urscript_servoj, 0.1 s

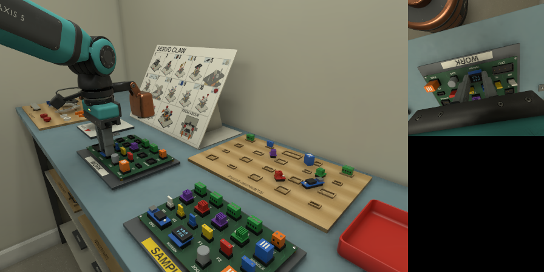R joints -14 -5 118 0 67 29, 566 129 40, 0 0 -100, 25 97 0, 27. Camera 216 -405 313, 77 52 -38, 56 -83 0
servoj([-0.2514, -0.0854, 2.0534, -0.0008, 1.1667, 0.5086])
rq_move(193)

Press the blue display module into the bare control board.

servoj([-0.2511, -0.0869, 2.0477, -0.0006, 1.1751, 0.5082])
rq_move(158)
